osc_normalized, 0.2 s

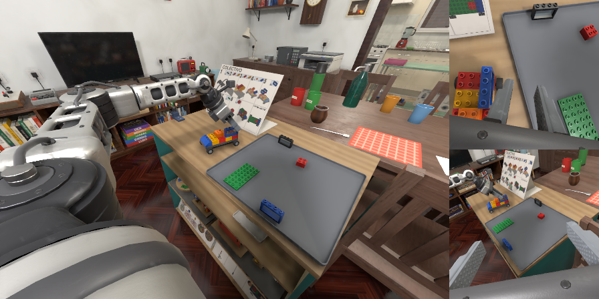R 340 -135 381, 51 77 -38, 85 -53 4, 110. L 531 445 127, 55 -28 -79, -45 -90 1, 29. Base. Head 46 36. Camera 101 63 429, 56 58 -59, 72 -70 0

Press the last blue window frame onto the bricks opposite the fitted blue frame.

[0.000, 0.000, 0.000, 0.000, 0.000, 0.000, -1.00, -0.123, -0.224, -0.031, -0.001, 0.001, -0.225, 0.47, 0.000, 0.000, 0.000, 0.000, 0.000]
